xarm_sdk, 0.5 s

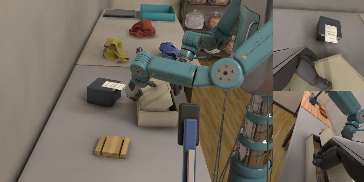R 348 -20 88, 7 1 -100, 54 84 4, 0, tips 15 38 123, 16 56 124, 6 43 71. L 481 7 92, -52 -67 -54, -74 2 68, 55, tips 16 3 124, 15 -91 127, 6 -44 74. Base. Camera 529 1217 641, -1 -91 -41, -100 -1 5
right.set_servo_cartesian([347.8, -20.4, 87.6, 177.6, 3.1, 147.5])
right.set_gripper_position(0)
right.move_thumb(15.4, 38.1, 122.7)
right.move_index(16.2, 56.0, 124.0)
right.move_middle(6.4, 42.5, 70.8)
left.set_servo_cartesian([480.6, 7.2, 92.2, 128.5, -30.0, -59.5])
left.set_gripper_position(488)
left.move_thumb(16.2, 2.6, 124.3)
left.move_index(15.2, -91.2, 126.5)
left.move_middle(6.3, -43.8, 74.0)
base.move(0.0, 0.0, 0.0)

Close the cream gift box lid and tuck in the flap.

right.set_servo_cartesian([346.9, -21.2, 70.4, 177.8, 3.0, 147.2])
right.set_gripper_position(43)
right.move_thumb(14.6, 32.2, 124.4)
right.move_index(15.1, 61.6, 125.5)
right.move_middle(6.4, 44.1, 76.4)
left.set_servo_cartesian([476.2, 6.7, 86.7, 135.4, -32.9, -63.1])
left.set_gripper_position(478)
left.move_thumb(14.2, 1.9, 124.7)
left.move_index(15.2, -93.9, 126.0)
left.move_middle(6.3, -43.9, 73.9)
base.move(0.1, -0.1, 0.0)
